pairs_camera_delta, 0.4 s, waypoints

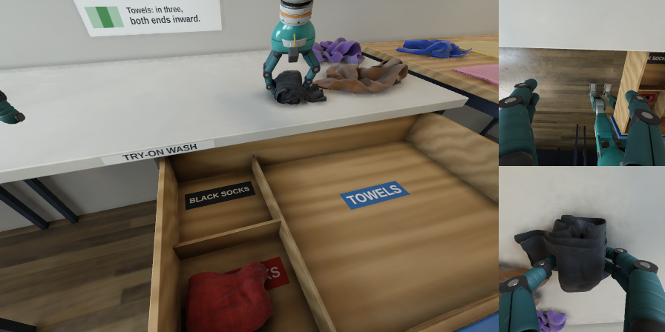R 98 -207 510, 7 53 84, -100 -1 9, 62, tips 0 -45 146, 12 34 147, -12 35 147. L -340 -48 204, -1 73 68, 97 -16 19, 126, tips 0 75 145, 12 -74 147, -12 -74 147. Base. Head -14 43. Camera 1046, 0 -73 -68

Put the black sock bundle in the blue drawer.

R: position x=+0 y=+0 z=+0 grip=-23 thumb thumb_x=+0 thumb_y=+19 thumb_z=-2 index index_x=+0 index_y=-13 index_z=-2 middle middle_x=+0 middle_y=-13 middle_z=-2 | L: thumb thumb_x=+0 thumb_y=+1 thumb_z=+0 index index_x=+0 index_y=+0 index_z=+0 middle middle_x=+0 middle_y=+0 middle_z=-1
